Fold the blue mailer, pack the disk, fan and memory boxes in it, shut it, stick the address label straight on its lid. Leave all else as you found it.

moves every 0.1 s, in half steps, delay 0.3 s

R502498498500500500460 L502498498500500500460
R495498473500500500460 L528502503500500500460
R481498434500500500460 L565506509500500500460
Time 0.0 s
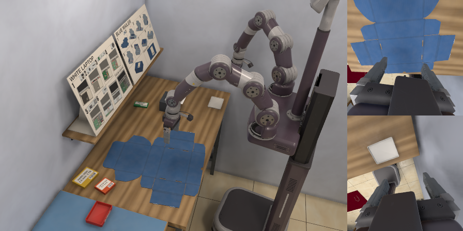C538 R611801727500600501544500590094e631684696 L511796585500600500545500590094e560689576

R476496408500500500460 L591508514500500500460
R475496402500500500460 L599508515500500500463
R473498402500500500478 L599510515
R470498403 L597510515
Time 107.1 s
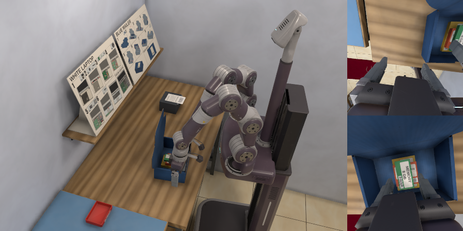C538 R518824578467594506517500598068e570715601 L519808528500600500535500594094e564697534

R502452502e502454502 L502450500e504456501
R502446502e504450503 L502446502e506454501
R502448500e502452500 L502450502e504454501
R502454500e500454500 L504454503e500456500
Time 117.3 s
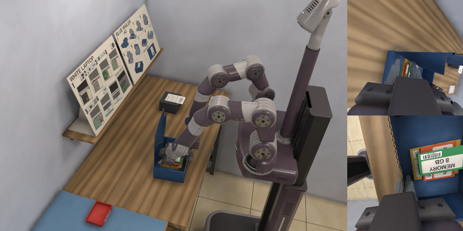C538 R535835585496598483402499519007e561714598 L499810560465581547516456588030e555704524

L535498453502506486500
L521498441496512475500
L509500447494512475500
L503502472497506485500
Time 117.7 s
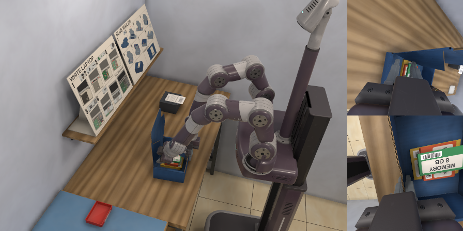C538 R535835585496598483402499519007e561714598 L499810560467582547516456588030e553704524

hold
hold
hold
R502498500500500500500
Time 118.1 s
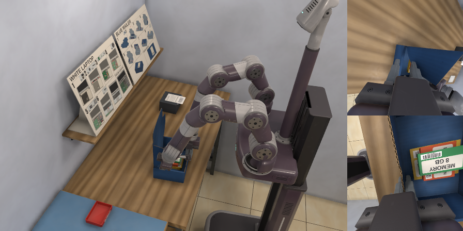C538 R535835585496598482402500519007e562714598 L502810550483587547516456588030e546700519

hold
R500500500
hold
R504498501
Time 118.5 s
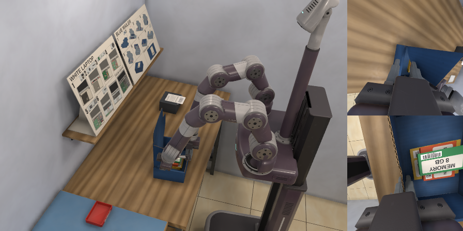C538 R535835585496598483402500519007e562714598 L502810550483587546516456588030e546700519

hold
hold
hold
hold
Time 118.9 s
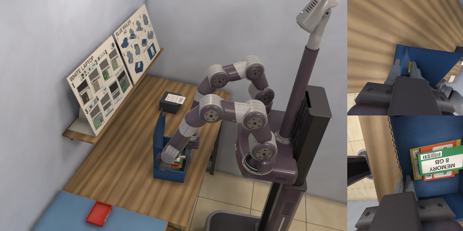C538 R535835585496598482402500519007e562714598 L502810550483587546516456588030e546700519

R500498500500500500521 L531496495489524504494
R500492500 L561494488480548509500
R504464501500498500500 L570492486480554511500
R504432501 L569492488480554509500
R504416503 L561498499480554509500
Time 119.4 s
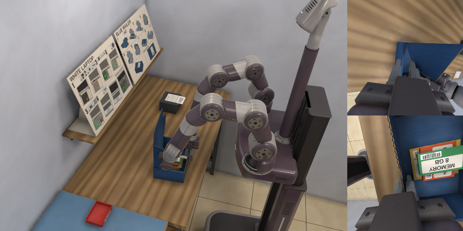C538 R535835585496598482402500519026e562714598 L506810549487589543528461588024e547698519

R501414508500506498500 L551502511482554509500
R498432532497522495500 L540506527486558510500
R496456558493538495500 L532510538490560510500
R497476577491552494500 L527512543492558511500
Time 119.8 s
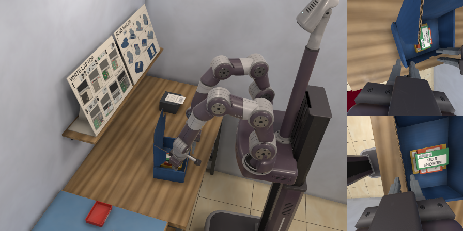C538 R535820585496598482402499519028e565702599 L519809547495594533564477573024e553693521

R497486587491560494500 L527512545492558511500
R497488589491562494500 L525510543492556511500
R497488589491562492500 L523510541492556509500
R496490591491562492500 L523510543494556509500
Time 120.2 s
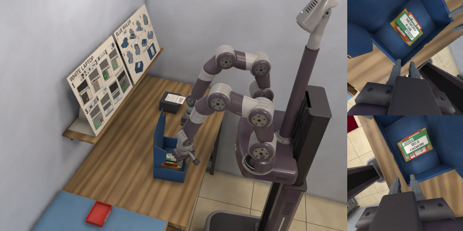C538 R534812598493597478413505549028e569694608 L526811556501596526591488539024e555693528

R495490586491560494500 L523514541494552509500
R488490581491558494500 L517526529495540507500
R479492571491552494500 L509542516497524506500
R464494557489544494500 L503554505
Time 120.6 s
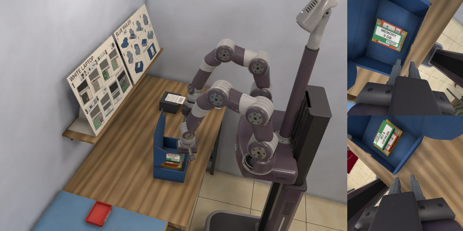C538 R533809618487596475444514582028e571693621 L531814565504598520600497498024e556695537

R450496540487538494500 L502560498
R438498528487532494500 L503564496
R429498520487526496500 L503562496
R426498517486524498500 L500538498
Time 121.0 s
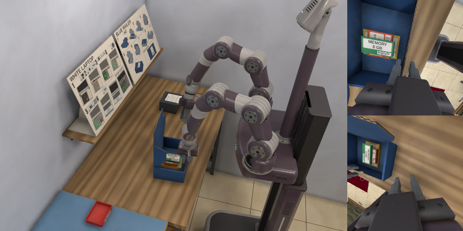C538 R527808633482594472478524595028e571694631 L533825569503599517598500482024e555703543

R428498516486524498500 L500510498
R428498516486524498500
R431498512488522498500
R441500498488520498500
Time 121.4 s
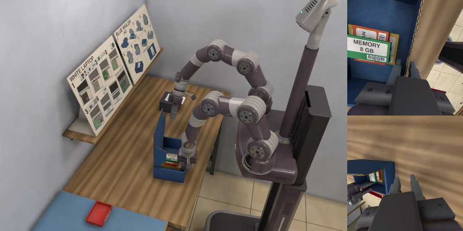C538 R511808638479592466499535594028e564701636 L533835569503599517598500482024e552714544

R459502479492514499500
R479502456496506501500
R495504438498502502500
R500506431498502502500
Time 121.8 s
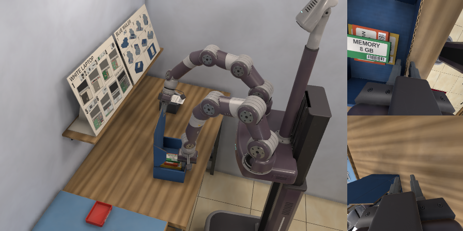C538 R497808639476589461515543589028e557710639 L533835569503599517598500482024e553714544

R501506435498500502500
R503504460
R502500488
hold
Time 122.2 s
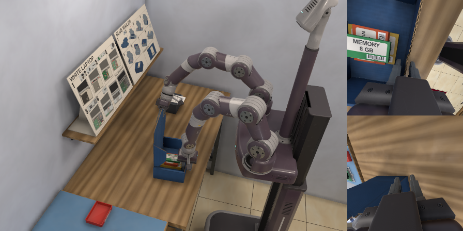C538 R495810626475588459517545588028e555710633 L533835569503599517598500482024e553714544

hold
hold
hold
R501498496
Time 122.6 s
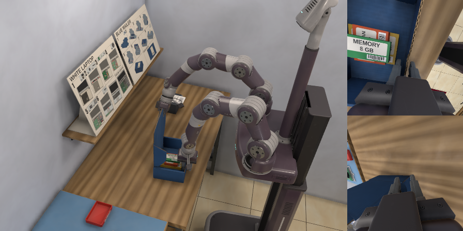C538 R495810623475588459516546587028e555710630 L533835569503599517598500482024e553714544

R501498494 L500500498
hold
hold
hold
L502498498500502500476
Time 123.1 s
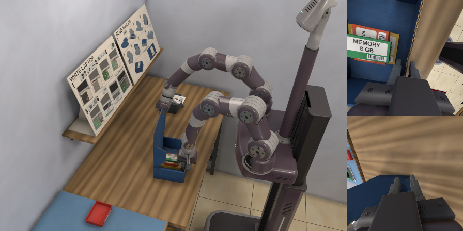C538 R495810623475588459516546587028e555710630 L533835569503598517598500482024e553714544

hold
L502498498500500500500
hold
R512496502500500498500
R529496509499498496500
